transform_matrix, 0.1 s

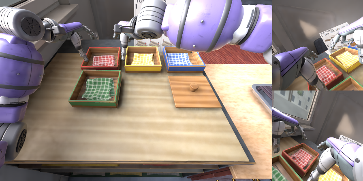R 652 67 178, 21 33 -92, 91 27 31, 96, tips 15 -12 123, 24 105 125, 6 106 125, -10 40 66. L 647 192 177, 26 -30 -92, -94 12 -31, 96, tips 15 12 123, 24 -106 124, 6 -107 125, -10 -40 66. Base. Head 0 50. Camera 197 0 435, 64 0 -77, 0 -100 0
right matrix: -0.352 0.912 0.211 0.652 0.904 0.272 0.328 0.067 0.242 0.307 -0.921 0.178; gripper: 0.096; thumb: 0.015 -0.012 0.123; index: 0.024 0.105 0.125; middle: 0.006 0.106 0.125; ring: -0.010 0.040 0.066
left matrix: -0.206 -0.943 0.262 0.647 -0.946 0.123 -0.299 0.192 0.249 -0.309 -0.918 0.177; gripper: 0.096; thumb: 0.015 0.012 0.123; index: 0.024 -0.106 0.124; middle: 0.006 -0.107 0.125; ring: -0.010 -0.040 0.066
base: 0.000 0.000 0.000
head: 0.002 0.872

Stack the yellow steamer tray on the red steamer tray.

right matrix: -0.378 0.900 0.215 0.654 0.901 0.304 0.310 0.062 0.213 0.311 -0.926 0.176; gripper: 0.094; thumb: 0.015 -0.006 0.124; index: 0.024 0.098 0.126; middle: 0.006 0.100 0.125
left matrix: -0.233 -0.935 0.266 0.649 -0.947 0.156 -0.281 0.189 0.222 -0.318 -0.922 0.175; gripper: 0.089; thumb: 0.015 0.000 0.125; index: 0.024 -0.096 0.125; middle: 0.006 -0.100 0.125
head: 0.001 0.872
